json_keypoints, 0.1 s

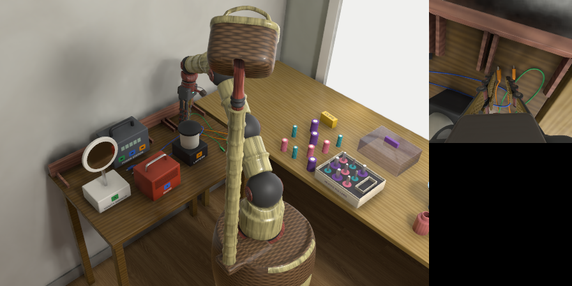R 741 -132 821, -8 16 -98, 44 -88 -18, 25. Base. Camera -783 827 2221, 61 -45 -65, -58 -81 2
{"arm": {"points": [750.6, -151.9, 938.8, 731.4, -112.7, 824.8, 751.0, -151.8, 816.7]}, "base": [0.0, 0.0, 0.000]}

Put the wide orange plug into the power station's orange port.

{"arm": {"points": [750.0, -150.4, 926.8, 731.3, -112.1, 812.6, 749.9, -149.2, 804.9]}, "base": [0.1, -0.2, 0.000]}
